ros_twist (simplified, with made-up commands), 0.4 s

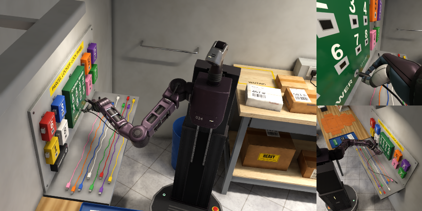R 135 -649 1030, 11 -65 -76, -98 -18 0, 2, tips 15 28 105, 13 49 106, 6 37 57, -8 35 51, -18 34 46. Base. Camera 1429 54 2152, -79 -18 -59, -28 96 8

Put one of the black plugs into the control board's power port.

twist: {linear: {x: 0.004, y: -0.006, z: 0.001}, angular: {x: 0.00, y: 0.00, z: 0.00}}
gripper: {position: 0.000}
thumb: {thumb_x: -0.004, thumb_y: -0.001, thumb_z: -0.001}
index: {index_x: 0.000, index_y: -0.001, index_z: -0.003}
middle: {middle_x: 0.000, middle_y: 0.000, middle_z: 0.000}
ring: {ring_x: 0.000, ring_y: 0.000, ring_z: 0.000}
little: {little_x: 0.000, little_y: 0.000, little_z: 0.000}
cmd_vel: {linear: {x: 0.000, y: 0.000}, angular: {z: 0.000}}
